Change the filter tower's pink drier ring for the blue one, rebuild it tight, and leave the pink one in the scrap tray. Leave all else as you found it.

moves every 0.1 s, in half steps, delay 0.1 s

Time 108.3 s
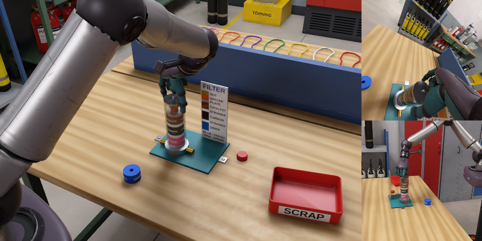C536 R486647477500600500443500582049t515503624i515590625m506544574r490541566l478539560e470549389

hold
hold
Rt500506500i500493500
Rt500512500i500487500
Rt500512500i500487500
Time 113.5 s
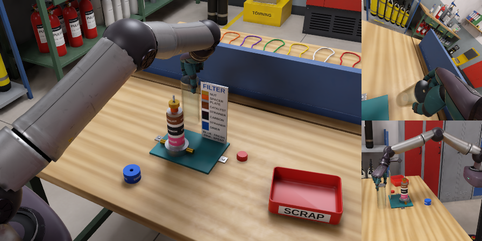C536 R498655515500600500470500595035t514512624i515579625m506545563r490543556l478541551e470575416

R498496499t500499500i500501500
R498492499t500497500i499503500
R498474499t500495500i500505500
R498454499500502500500t500491500i500510500m500499505r500499502l500500503
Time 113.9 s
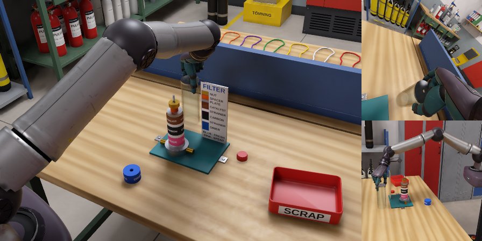C536 R498654515500600500470500595039t514509624i514582625m506545563r490543556l478541551e470574416

R498438499t501494500i501508500m500498507r500498506l500499503
R496436495500506500500t501497500m500498508r500498506l501498506
R492446487500524500500m500500506r500500502
R483458476500546500500r500500502l500500503
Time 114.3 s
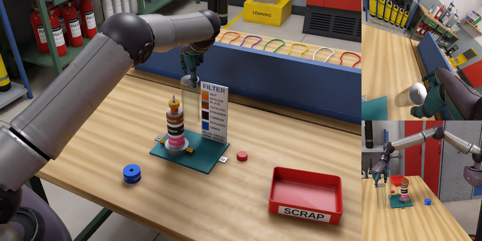C536 R498646515500600500472500596049t515503625i515590625m506543571r490540562l479540556e468569414

R475468463498572499500t500501500m500501502r500501503l500500502e421388474
R469472454498594499500
R468472451500610500500m500500501r500500502
R471472451501618498500t500505500i500494500r500499502l500500501
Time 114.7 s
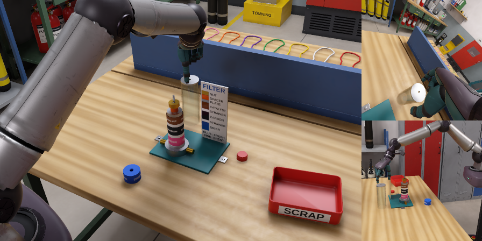C536 R494641510500600499509501600049t515503624i515591625m506544574r490541565l479539559e454552411

R473472452501622498500t500511500i500488500
R475472456501622498500t500511500i500488500
R477468457501622498500t500510500i500495500
R477466460501622496500t500502500i500495500
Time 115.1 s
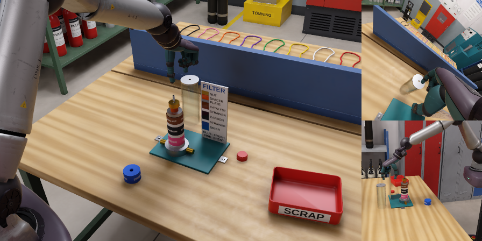C536 R490638502498600499567502574033t515514625i515579625m506544574r490540566l478539560e424546418

R476466461501622496500t500502500
R476468461499624494500t500498500i500499500
R479474461498622496500t500504499i500496499m500500499r500500499
R484480457498622496500t500502500i500499500m499500500r499500500e448582554
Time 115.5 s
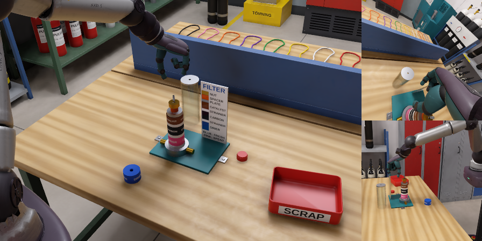C536 R487633496498600501598501518030t515515625i515576625m506544574r490540566l478539560e403555426

R492490453497622498500t500505499i500495499m500500499r500500499e482582553
R497498449497622498500t500501500i500501500m500500501r500500501e512580552
R500504444497622500500e539572549
R502510441497620500500
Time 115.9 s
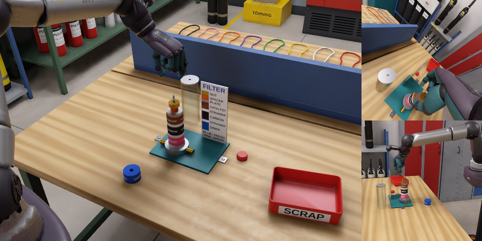C536 R485631489500600502589501455024t515519624i516573625m506543574r490540566l478539560e402566434

R502512438496616502500t500499500
R501514440496606502500
R501518450496582502500
R499526463496556502500
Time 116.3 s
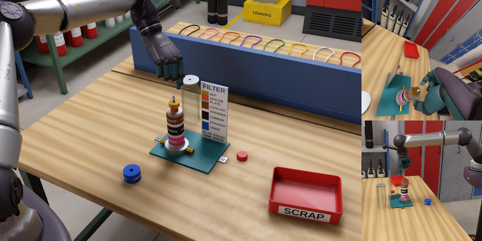C536 R486633480501600501547501412026t515518624i516575625m506544575r490540567l478539560e411573438

R499544477499532502500
R498560489499514502500
R499566494
R500562497
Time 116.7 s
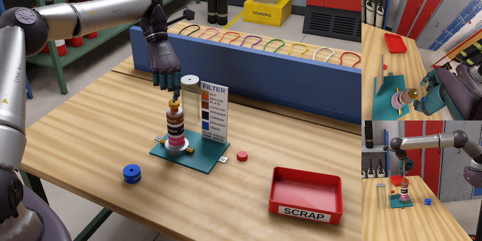C536 R486639476500600500530500405026t515518624i516575625m506544575r490540567l478539560e413577439

R500542497
hold
hold
hold
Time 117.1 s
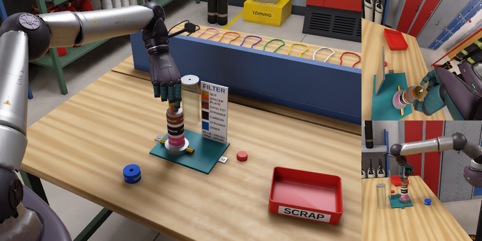C536 R486646476500600500530500405026t515518624i516575625m506544575r490540567l478539560e413579440

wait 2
R500500500
hold
R502502501
R503502500t500511500i500490500
hold
Rt500511500i500489500
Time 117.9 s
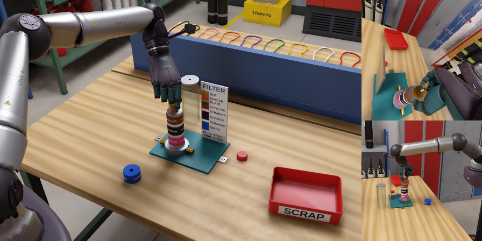C536 R486646476500600500530500405019t515523624i515570625m506544575r490540567l478539560e414579440

Rt500502500r500500499
Rt501509497i501491497m500500498r500500498l501500499
Rt502519493i503481493m500500497r500500497l501500497
Rt503527490i504475490m500500497r500500497
Rm500500497r500500497l501500497
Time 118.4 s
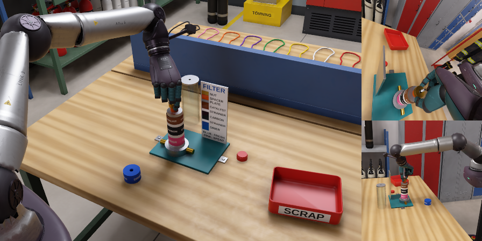C536 R486646476500600500530500405013t515527624i515565625m506544572r490540564l479539558e414579440

Rt503527491i504474490m500500497r500500497
Rt503526491m500500497r500500497l500500498
Rm500500497r500500497l500500498
hold
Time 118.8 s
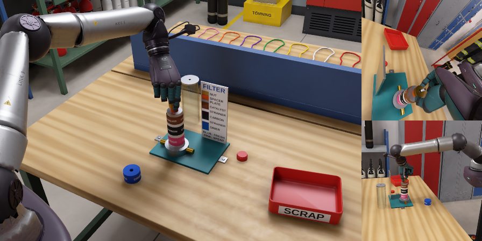C536 R486646476500600500530500405012t515528624i515565625m506544569r490540561l479540555e414579440

Rm500500497r500501497l500501498
hold
Rm500500497l500501498
R501498498500490500500
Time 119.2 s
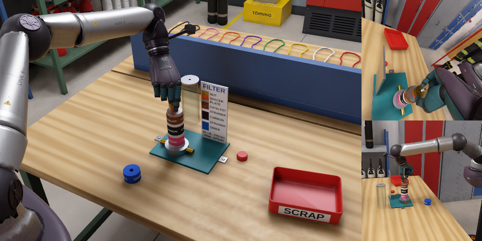C536 R486646476500600500530500405012t515528624i515565625m506544565r490541558l478541552e414579440

R501498498500470500500m500501498r500501499l500501499
R501498498500450500500e448478488
R503500500500436500500
R503500500500430500500t502524492i504477491r499501499
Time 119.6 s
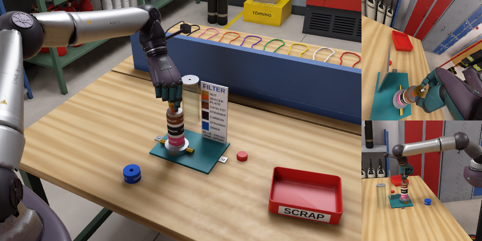C536 R486646476499600500549500413012t515528624i515565625m506545563r490542557l478542551e408576439

R503498500500428500500t502516496i503484495m500500499l500500499
R503498500501428498500t502518495i503482494r500501499
R501500498501428498500t503521493i504479493
R503500500501414498500t502520494i503481494r500501500
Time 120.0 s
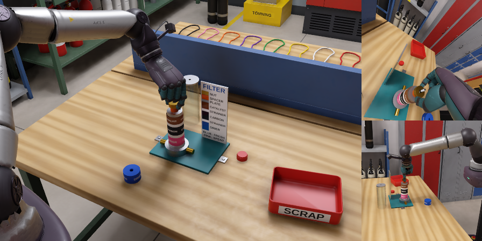C536 R486646476499600500578501437013t514527624i515565625m506545562r490542556l478542550e400570435

R503500500500390500500t503522493i504479493
R504500501500366500500t504524492i504477491
R503500500500350500500t503517495i503484495
R502502501501354498500t503513497i501488497
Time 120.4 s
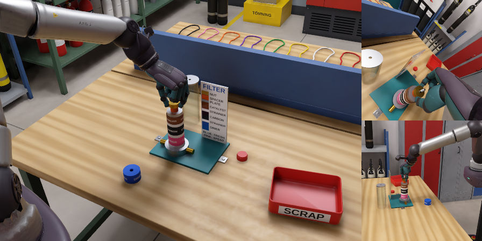C536 R487646476498600499600502496013t514527624i516565625m506545562r490543556l478542550e398555425

R502500501502370497500t502516496i501486496
R500500503504386498500t502519494i502483494
R500500503503398500500t501523493i503479493e653432407
R500500503503406500500t501525491i504476491
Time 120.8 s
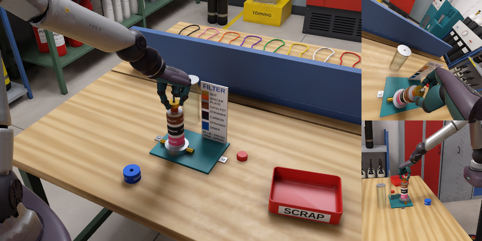C536 R487647476499600499581501558012t516528624i515565625m506545562r490543556l478542550e418539410

R499500504501414498500t502526491i505474490e652472411
R498500503501418498500t502526491e648488413
R498500503502418501500e645504418
R495500504502408501500t506525491e649520419
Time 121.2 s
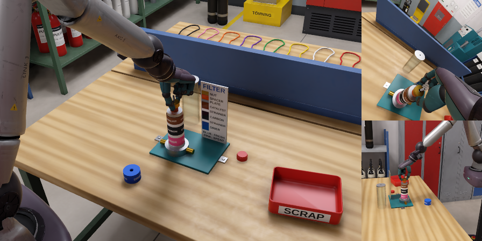C536 R488646476501600499548501588010t510530623i523565625m506545562r490543556l478542550e441535397

R496500502502398504500
R495500504502384504500t511524491i497473488
R495498504502368504500e643576453
R496498502502356504500t512525491i500474489
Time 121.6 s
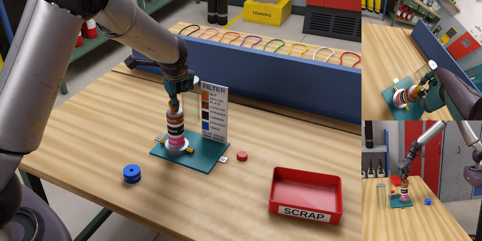C536 R487646477501600499491501600012t513528624i515565625m506545562r490543556l478542550e463542386

R496498502502346504500i504476490
R494498501502342504500
R494498498499342504500
R493500495498342503500t502527490
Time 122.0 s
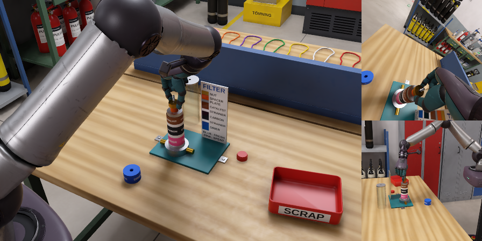C536 R487646478502600501421501561012t519528624i515564625m506545562r490543556l478542550e478558390

R495500494498342503500
R495500494498362503500
R497500493496408502500
R497498493496452502500t501523492i504478492
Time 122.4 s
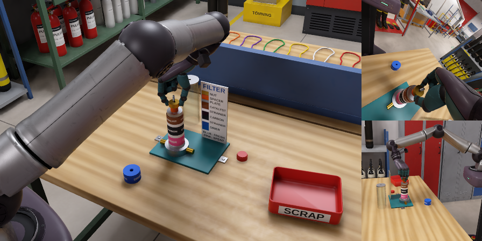C536 R486646478500600501400500491012t518528624i515565625m506545562r490543556l478542550e479573406

Rt501526490i505475490
hold
hold
Ri501474490
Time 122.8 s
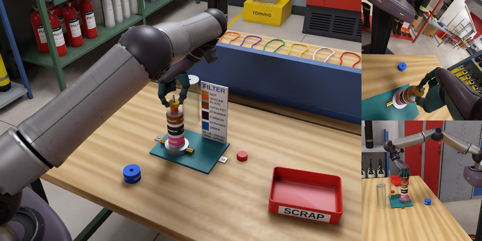C536 R486646477500600501402500482011t513529624i519565625m506545562r490543556l478542550e478575408

R498498499500500500500t508525491
hold
hold
hold
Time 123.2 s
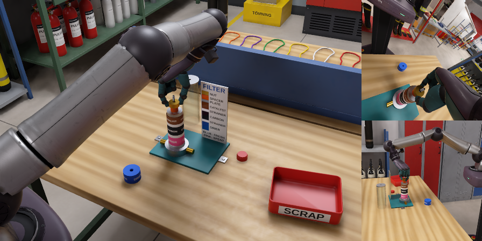C536 R486646477500600501402500482011t515529624i515565625m506545562r490543556l478542550e478575408

hold
R498498499500500500500
hold
hold
hold
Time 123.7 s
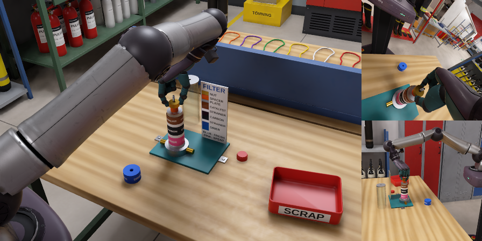C536 R486646478500600501402500481011t516529624i515565625m506545562r490543556l478542550e478576408

R498500496500504500500t503522493i504478492
R499500494498514499500t501509498i502491498
R501500496498552499500t500499500i500501500
R501500496498594499500t501498500i500503500
R502500497500630500500t501496500i499504500
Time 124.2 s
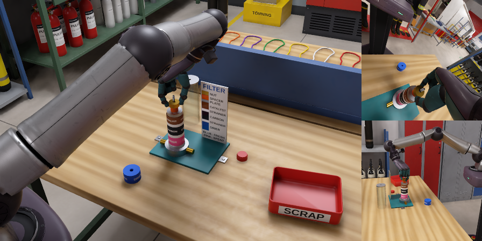C536 R486646477500600500400500494014t515527624i515567625m506545562r490543556l478542550e479572404

R501498496502648501500t501492500i500508500m500499504r500498503l501499503
R500498497502656501500i500506500m500499506r500497504l500499503
R500498497502660501500t499496500m500500506r500498506l501498506
R501498496502660501500m500500506l500499503
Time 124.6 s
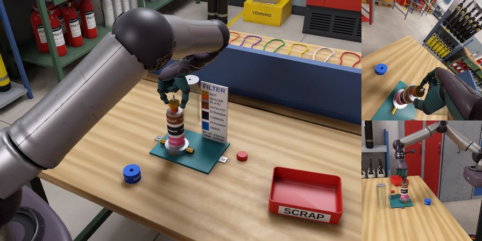C536 R487646477501600500423501564025t516519624i515574625m506544567r490541559l478540553e477556388

R502500494502658501500m500500506
R502500494500648500500r500500502l500500502
R502500494501636498500r500500502
R503498495501622498500r500500502
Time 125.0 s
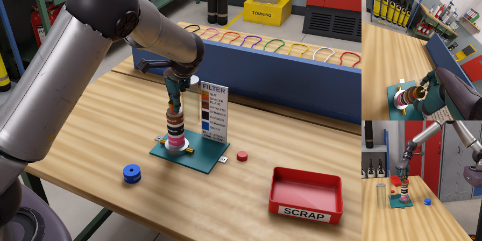C536 R487647477499600498494502600025t515519624i515574625m506544573r490540563l478539557e461541387

R502494497504606498500m500500501r500500502l501500502
R501494498504594498500r500500502e349474577
R501492498502584497500
R500494500501582498500e344508584
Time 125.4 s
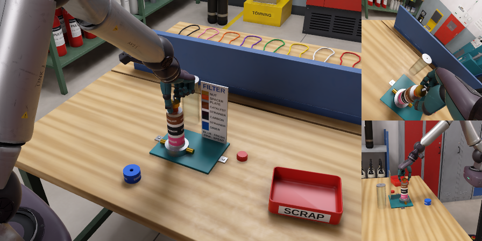C536 R487647476498600499548502588025t515519624i515574625m506544574r490540566l479539559e438535399

R500492500501584496500e339526587
R500494500501590496500e338544589
R502494501501594496500
R502492501501610496500
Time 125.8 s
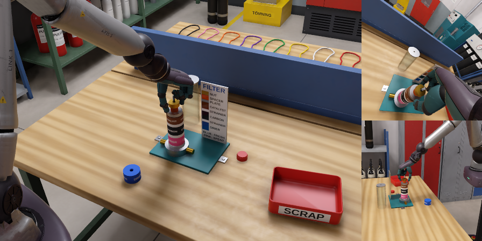C536 R487647476498600499581502558025t515519624i515574625m506544574r490540566l479539559e415540412

R499492502501630496500
R498490503501644496500
R494492505501654496500
R495494504498656496500
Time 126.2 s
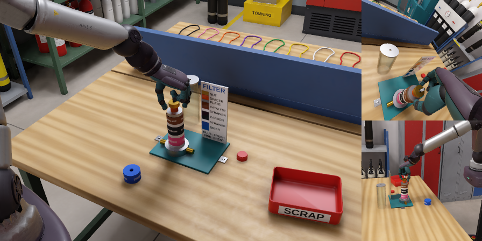C536 R487647475498600500600502495025t515519624i515574625m506544574r490540566l479539559e396558427

R493498503497658498500
R494500501498658499500
R494500501497652500500t500504500i500496500
R496500499497614500500t500512500i500489500
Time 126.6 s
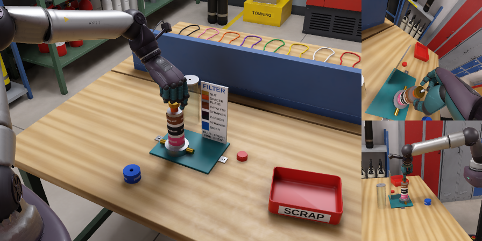C536 R486646476500600501563501422025t515519624i515574625m506544574r490540566l479539559e405576439

Ri500489500
Rt500511500i501488500
R498500499499502502500t501501499i501497499
R500502497500458500500t502509497i502490496m500500497r500500498l500500498e457484492
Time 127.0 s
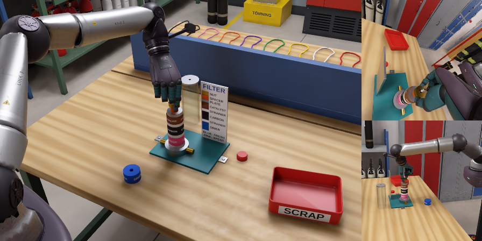C536 R486646476500600500529500404013t515527625i515566626m507544574r490540566l479539559e413580441

R500502497500412500500t502517494i502483493r500500497
R501498498500374500500t501518494i502482494m500500497r500500497l501500497
R502498497500354500500t501519494i503482494m500500497r500500497
R502498497500346500500t501518495i503481494m500500497r500500497l501501498e421396428
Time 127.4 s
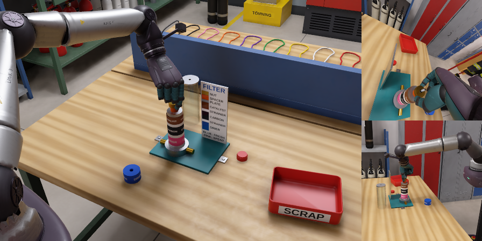C536 R486646476499600501567501426012t516528624i515565625m507544571r490540563l479539557e400572436

R502498497501344498500m500500497r500500497l500500498
R502500497500344497500m500500497r500500497l500500498
R501500498501346498500
R501500498502362497500t500519494i503483494m500500497r500501497l500501498
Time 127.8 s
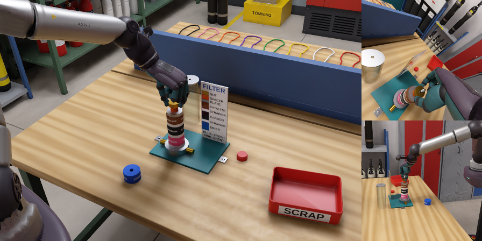C536 R487646476498600500600502499012t516527624i515564625m507544567r490540560l479540554e399553423

R500500500502380497500
R500500500502396497500m500500497l500501498
R500500500501406498500e659440406
R502498501503414500500t498517495i503481495m500501498r500501499l500501499
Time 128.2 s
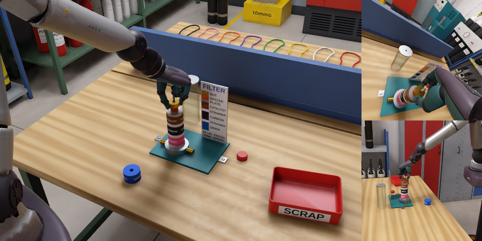C536 R487646476499600499580501560011t517529624i515565625m507544564r490541557l478541552e421538408

R502498501503418500500e655480411
R502498501503420500500
R502500501502414501500i503480493r499501499e649512416
R500500503500402503500
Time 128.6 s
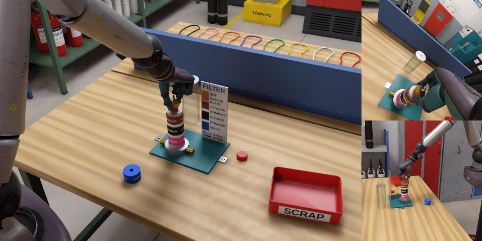C536 R487646476501600499546501589012t516529624i515566625m507545563r490542556l478542551e444535395

R500498503500390503500
R500498503502374504500e651570442
R500498503504360505500
R502498501504350505500
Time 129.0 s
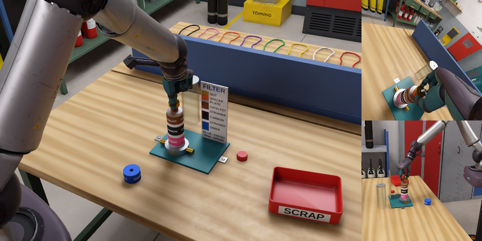C536 R487646477501600498489502599012t514528624i515565625m507545563r490542556l478542551e465543386

R502498501502346504500i503483494r500501500
R500498500502346504500
R500498500500344503500
R500498500500344503500
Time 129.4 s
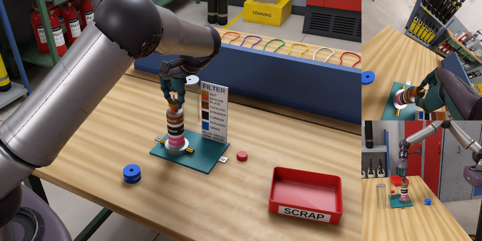C536 R486646477501600500420501560013t515527624i515564625m507545563r490543556l478542551e479560392

R500498497498350503500t500520494i503484495
R500498497498388503500
R500498497496432502500
hold
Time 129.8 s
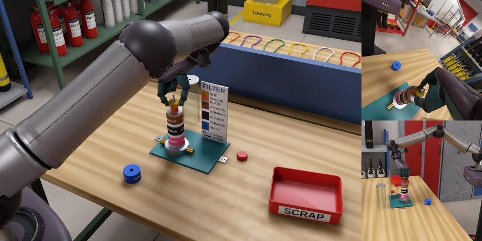C536 R486646477500600501400500491013t516527624i516565625m507545563r490543556l478542551e479574406

hold
hold
hold
R500500500500502500500t500515496i502486496
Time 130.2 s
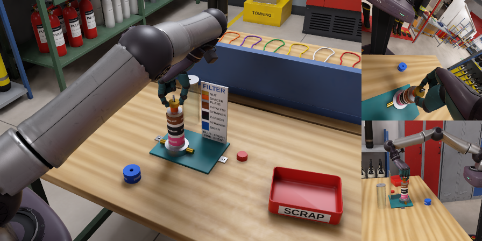C536 R486646477500600500402500483012t515528624i516565625m507545563r490543556l478542551e478575408

R500500500500510500500t500506499i500494499
R500500500500550500500t500499500i500501500
R500500500500594500500t500497500i500503500
R500500500500630500500t500495500i500504500e507408400
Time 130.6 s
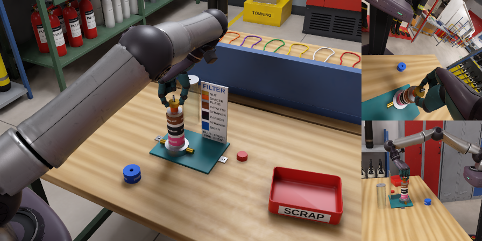C536 R486646477500600500400500495015t515526624i516567626m507545563r490543556l478542551e480572403

R501498498500646500500t500493500i499507500m500499505r500500503l500500502
R501498498502654501500m500498507r500498506l500499503
R502498497502658501500t500497500i499503500m499499509r500499504l501497504
R502498494502658501500r500498505l501498505
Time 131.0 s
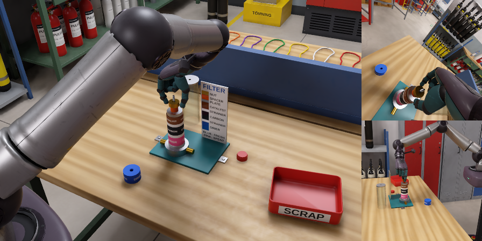C536 R487646478500600500424500565024t515520624i515574626m507543568r490542560l478541554e476555388

R502500494500656500500m500501504l500500503
R500500493500646500500r500498503l500500503
R499500494501634498500m500500502r500500502
R502498494502620497500r500500502
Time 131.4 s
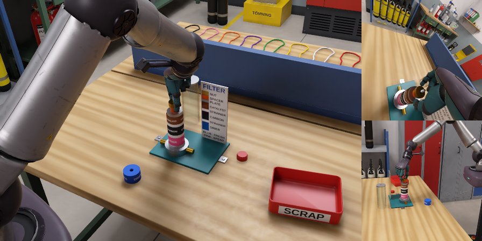C536 R487647477499600498494502600025t515519624i515574626m506544573r490540564l478539558e460540387

R502496497502606497500l501500501e348456572
R501494498502594497500
R500492500502586497500e345492582
R499494502501584498500e340510586
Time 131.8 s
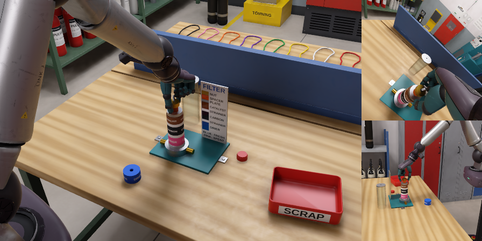C536 R487647476499600499549502587025t515519624i515574626m506543574r490540566l479539559e438535399

R499492502501586498500e338526589
R499494502500588497500e337546591
R499492502500594497500
R499492502498612496500
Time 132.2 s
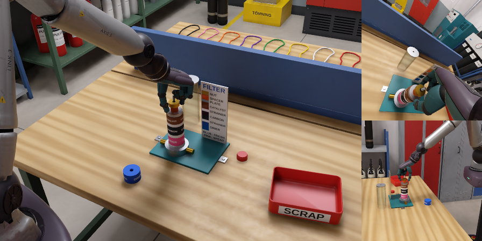C536 R487647476498600500582502557025t515519624i515574626m506543574r490540566l479539559e415540412

R499492502499630494500
R495492504499646494500
R494492505499652494500
R492494504498656496500
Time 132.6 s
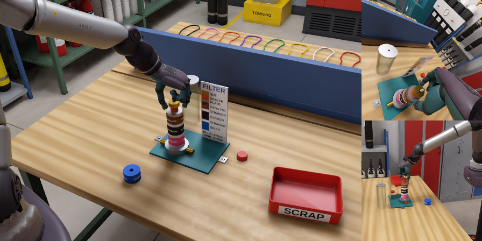C536 R487646475498600501600502492025t515519624i515574626m506543574r490540566l479539559e396559428

R493498503497656498500
R493500503497656500500
R494502501497648500500t500506500i500493500
R496500499496608502500t500512500i500487500
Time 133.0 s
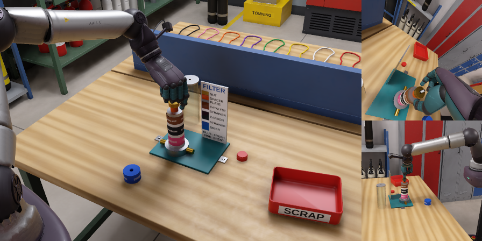C536 R487646476500600502561501421024t515519624i515574626m506543574r490540566l479539559e405576439

Rt500511500i500487500
Rt500511500i500496499
R496500499499498502500t501505498i501492497m500500499r500500499
R497500498500454500500t502512496i503485495m500500497r500500497l500500498
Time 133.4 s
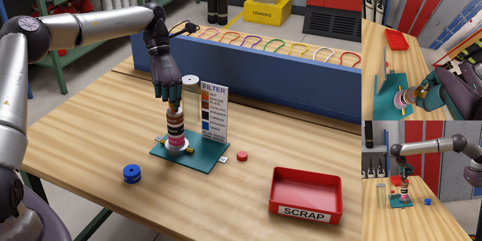C536 R486646476500600501530501404013t515527625i515566626m506543574r490540566l479539559e413580441

R500500497500408500500t502518493i504478492
R500498497500372500500i503480493m500500497r500500497l501500497e387430455
R501498498498352499500t501519494i502479493m500500497r500500497
R501498498500346497500m500500497l501501498
